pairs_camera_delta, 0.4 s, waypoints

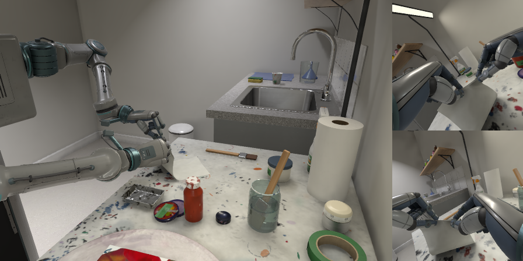R -109 55 834, 14 9 99, 94 -33 -10, 0, tips 16 41 123, 17 54 121, 7 33 71, -8 29 65, -17 31 56. L -121 23 894, 58 80 16, -80 53 28, 0, tips 14 -41 123, 19 -52 120, 7 -33 71, -8 -29 64, -17 -31 57. Camera 476, -2 -93 -37

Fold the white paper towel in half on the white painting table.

R: position x=+18 y=-15 z=-6 rotation rx=-0.6 ry=+0.1 rz=+3.4 grip=+1 thumb thumb_x=+0 thumb_y=+16 thumb_z=-7 index index_x=+2 index_y=-11 index_z=-4 middle middle_x=+0 middle_y=+0 middle_z=-1 ring ring_x=+0 ring_y=+0 ring_z=-1 little little_x=+0 little_y=+0 little_z=+1 | L: position x=+18 y=-15 z=-4 rotation rx=-0.5 ry=-0.4 rz=+3.9 grip=+1 thumb thumb_x=+2 thumb_y=-15 thumb_z=-6 index index_x=+1 index_y=+9 index_z=-3 middle middle_x=+0 middle_y=+0 middle_z=-1 ring ring_x=-1 ring_y=-1 ring_z=-1 little little_x=+1 little_y=+0 little_z=+1
